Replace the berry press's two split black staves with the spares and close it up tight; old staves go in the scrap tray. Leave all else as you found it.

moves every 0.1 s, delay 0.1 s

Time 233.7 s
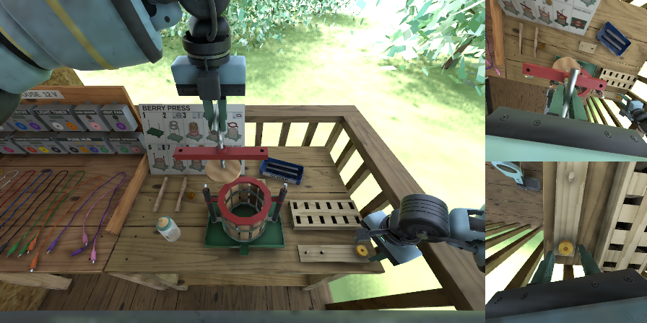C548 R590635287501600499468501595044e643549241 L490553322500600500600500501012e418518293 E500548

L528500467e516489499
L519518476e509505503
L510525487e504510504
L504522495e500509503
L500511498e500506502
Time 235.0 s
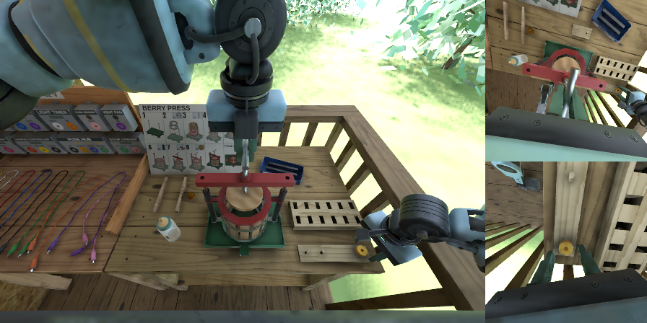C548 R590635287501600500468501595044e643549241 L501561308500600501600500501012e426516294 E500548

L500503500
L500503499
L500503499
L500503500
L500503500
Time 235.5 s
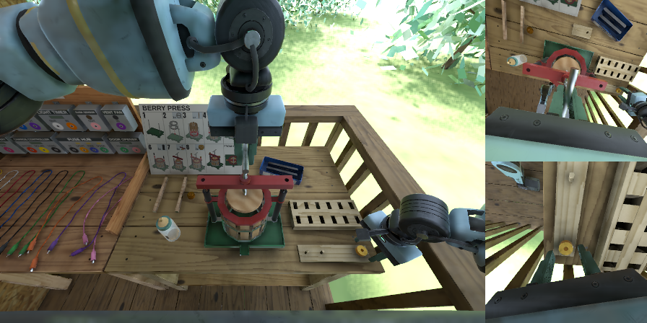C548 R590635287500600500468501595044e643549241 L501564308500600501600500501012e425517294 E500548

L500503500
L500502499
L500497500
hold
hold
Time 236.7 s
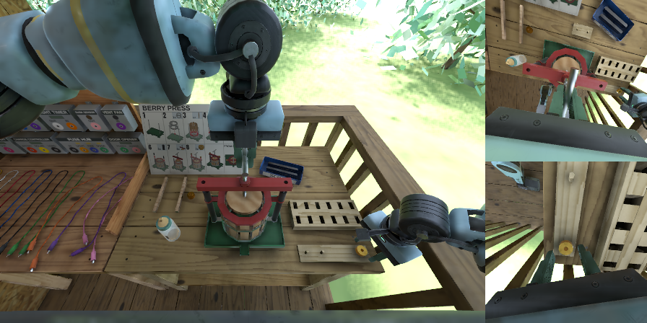C548 R590635287500600500468501595044e643549241 L501566308500600501600500501012e425518294 E500548

L502497500
hold
L501497501
hold
L500498501
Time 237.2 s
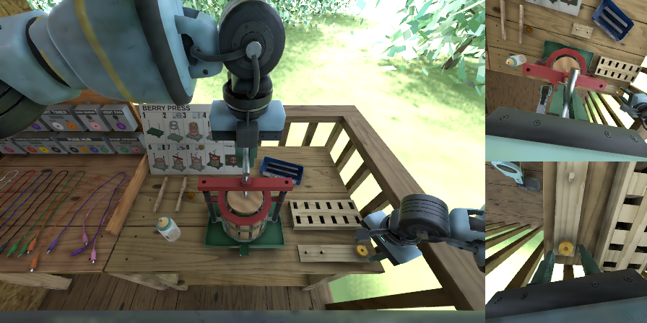C548 R590635287501600500468501595044e643549241 L502566309500600501600500501012e426518295 E500548

L499498501
hold
L498497501
L498497500
L498497499
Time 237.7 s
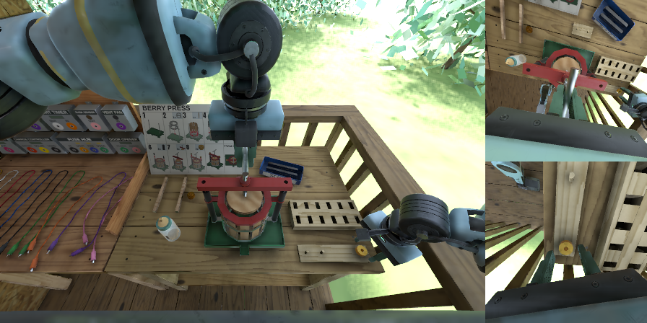C548 R590635287500600500468501595044e643549241 L501566309500600500600500501012e425519295 E500548

L499497499
L500497498
L501498499
L501498500
hold
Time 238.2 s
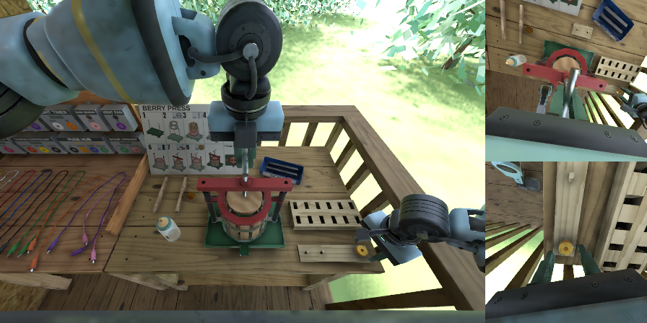C548 R590635287501600500468501595044e643549241 L501566308500600501600500501012e425519295 E500548

L500499500
hold
hold
hold
L500502500
L500507499
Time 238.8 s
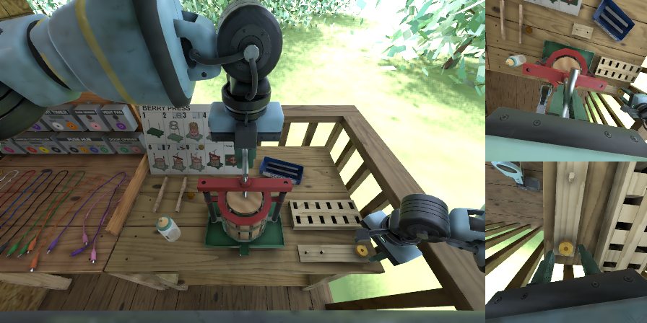C548 R590635287500600500468501595044e643549241 L501566309500600501600500501012e425519295 E500548

L500508499
L500506500
hold
hold
hold
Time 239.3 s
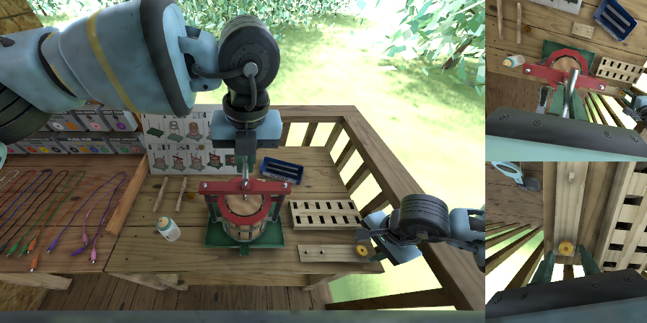C548 R590635287501600500468501595044e643549241 L501570309500600501600500501012e425521295 E500548

hold
hold
L500497500
hold
hold
hold
L500500500500500500514
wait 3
L500497500
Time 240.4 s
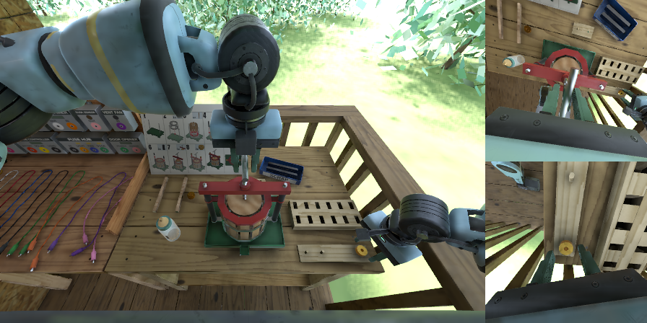C548 R590635287500600500468501595044e643549241 L501570309500600501600500501026e425521295 E500548

L500488499
L500478499501500500516
L500470500
L497468502500497498500
L490476506499490494500
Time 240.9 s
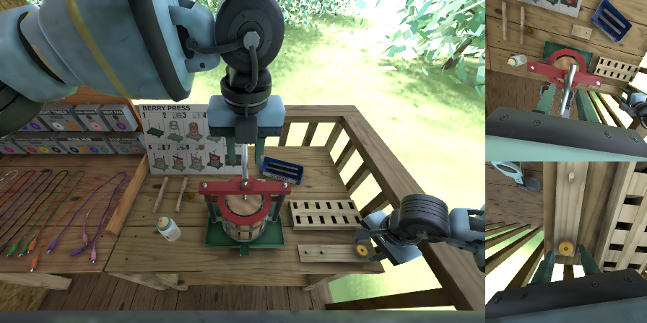C548 R590635287501600500468501595044e643549241 L501562309500600501600500501042e425517294 E500548

L483488510499484490500
L476501513498479487500
L473511515497475485500e452517490
L472517516496474484500e451521487
L473520515494475485500
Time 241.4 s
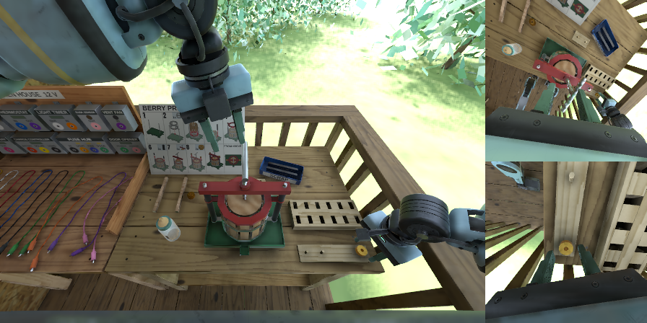C548 R590635287500600500468501595044e643549241 L492557314519598502593481532042e409520291 E500548

L473523514493476485500
L474523514492477485500
L474524514491478485500
L474526515489479485500
L474528514488479485500
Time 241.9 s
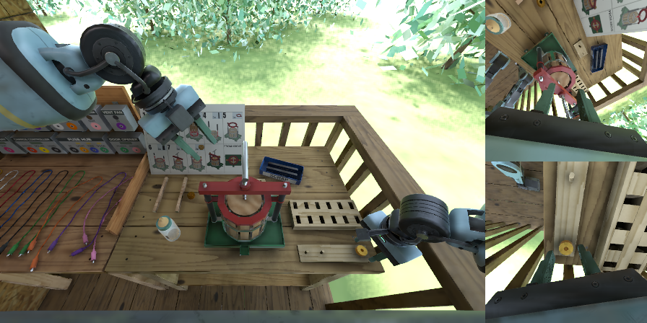C548 R590635287500600500468501595044e643549241 L477569322545589504562466571042e387534281 E500548

L475530514488480485500
L476532513488482486500e480523479
L477535512487484487500e485521482
L478539512487485487500
L479543512487486488500
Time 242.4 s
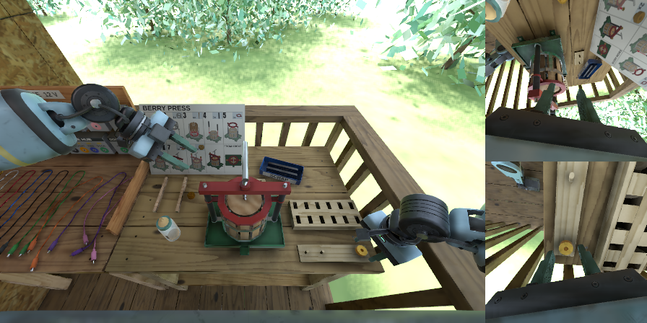C548 R590635287500600500468500595044e643549241 L464586329566575504524474594042e375548270 E500548

L480546511488488489500
L483550509489490490500
L486554507490492491500
L489557506492493493500
L492557504495495496500e512527501
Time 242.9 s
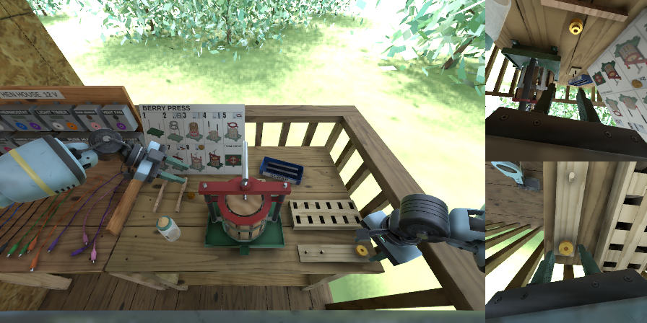C548 R590635287500600500468501595044e643549241 L454611335579560505500493600042e375563265 E500548

L495551502497497498500e514523503
L498539501e512518503
L500525500
L500511500500500500500
hold
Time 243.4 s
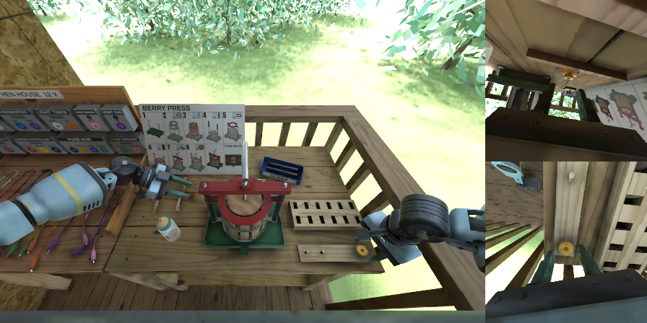C548 R590635287501600499468501595044e643549241 L452635336582557505495499600042e381574266 E500548

L500500500
hold
hold
L501501500500497500500
L501504500500495500500
L500509500499496500500
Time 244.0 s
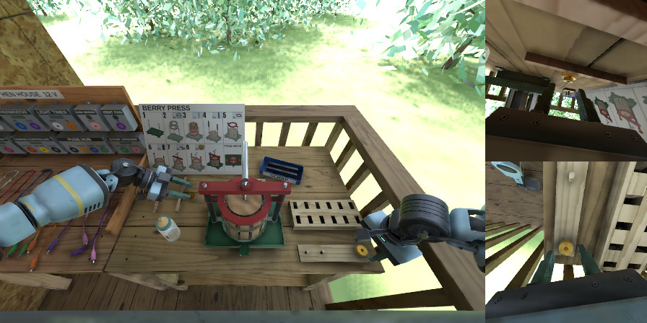C548 R590635287500600500468501595044e643549241 L452636336582557507492499600042e381575265 E500548

L500513500
L501513500500499500500
L501510500
L500505500
hold
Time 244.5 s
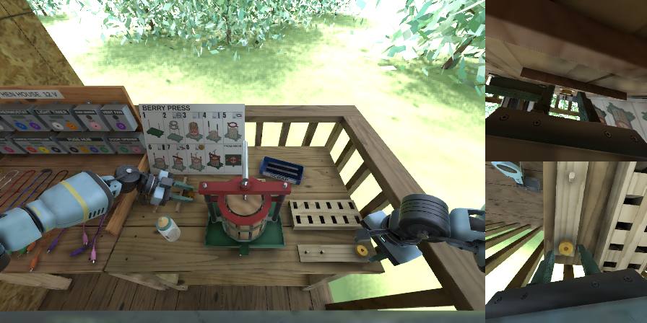C548 R590635287501600500468501595044e643549241 L452641336582557510489499599042e382578265 E500548

hold
L500500500500500500460
L500500500500500500460
L500500500500500500463
hold
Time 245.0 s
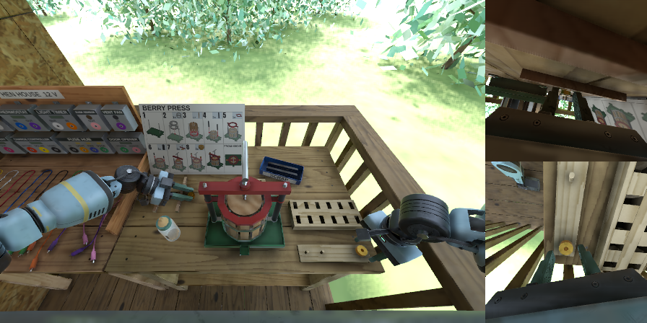C548 R590635287500600500468501595044e643549241 L452641336582557510489499599027e382578265 E500548

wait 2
L500490500500500501500
L499481500500500503500
L496477500500500509500
L493480499499500516500
L491485499498501522500
